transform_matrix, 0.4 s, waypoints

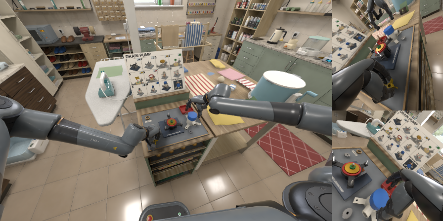R 588 -233 127, 0 1 -100, 90 44 0, 76, tips 17 1 124, 28 93 125, 6 93 125, -13 40 67. L 468 20 36, 0 0 -100, -81 59 0, 18, tips 17 -28 123, 25 -63 124, 6 -63 124, -13 -41 58. Base. Head -6 46. Camera 131 -9 619, 70 -8 -71, -11 -99 0
right matrix: -0.444 0.896 0.001 0.588 0.896 0.444 0.008 -0.233 0.006 0.004 -1.000 0.127; gripper: 0.076; thumb: 0.017 0.001 0.124; index: 0.028 0.093 0.125; middle: 0.006 0.093 0.125; ring: -0.013 0.040 0.067
left matrix: -0.589 -0.808 -0.001 0.468 -0.808 0.589 0.004 0.020 -0.003 0.004 -1.000 0.036; gripper: 0.018; thumb: 0.017 -0.028 0.123; index: 0.025 -0.063 0.124; middle: 0.006 -0.063 0.124; ring: -0.013 -0.041 0.058
base: 0.000 0.000 0.000
head: -0.111 0.794

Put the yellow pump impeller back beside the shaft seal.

right matrix: -0.444 0.896 0.001 0.587 0.896 0.444 0.008 -0.233 0.006 0.005 -1.000 0.127; index: 0.027 0.092 0.125; ring: -0.013 0.040 0.066
left matrix: -0.551 -0.834 0.000 0.489 -0.834 0.551 0.002 -0.005 -0.002 0.002 -1.000 0.095; gripper: 0.003; thumb: 0.018 -0.038 0.120; index: 0.025 -0.057 0.123; middle: 0.006 -0.058 0.122; ring: -0.013 -0.042 0.057
head: -0.113 0.794
